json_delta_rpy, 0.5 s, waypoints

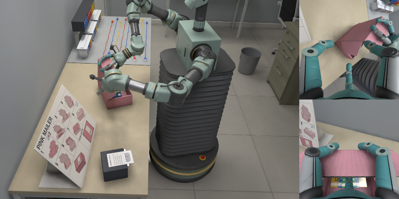R 591 43 209, 88 15 -46, -8 -89 -45, 54, tips 0 -37 146, 30 16 145, -29 16 145. L 580 233 226, 11 -72 -68, 10 -67 73, 85, tips 0 50 147, 44 -26 147, -44 -25 147. Base. Camera 620 1412 1105, -17 -75 -64, -98 20 3

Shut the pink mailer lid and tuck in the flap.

{"right": {"position": {"x": -36.9, "y": -6.5, "z": 57.2}, "rotation": {"roll": -1.7, "pitch": 8.7, "yaw": -0.5}, "grip": 0.45, "thumb": {"thumb_x": 0.0, "thumb_y": -3.2, "thumb_z": 0.9}, "index": {"index_x": 4.1, "index_y": 3.7, "index_z": 1.3}, "middle": {"middle_x": -5.4, "middle_y": 3.3, "middle_z": 1.0}}, "left": {"position": {"x": -0.1, "y": 0.6, "z": 0.3}, "rotation": {"roll": -0.1, "pitch": 0.0, "yaw": 0.0}, "thumb": {"thumb_x": 0.0, "thumb_y": 0.3, "thumb_z": 0.0}, "index": {"index_x": 0.3, "index_y": -0.2, "index_z": 0.0}, "middle": {"middle_x": -0.3, "middle_y": -0.3, "middle_z": 0.0}}, "base": {"forward": -0.1, "left": 0.0, "turn_left": 0.0}}
